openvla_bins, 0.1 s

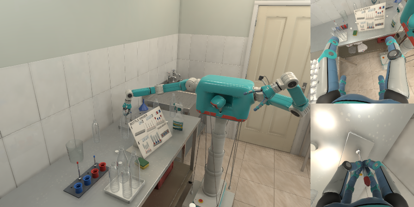R -281 105 2067, -19 89 41, -65 -43 63, 4, tips 0 -7 123, 9 0 123, 0 10 124, -9 0 123. L 564 -17 1259, -70 50 51, 6 -68 73, 126, tips 0 73 123, 73 0 123, 0 -73 123, -73 0 123. Base. Camera 1041, 1 -92 -39

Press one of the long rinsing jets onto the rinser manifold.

128 128 128 128 128 128 0 128 128 128 128 128 128 128 129 128 128 128 128 128 128 128 128 128 128 255 128 128 128 128 128 128 128 128 128 128 128 128 128 128 128
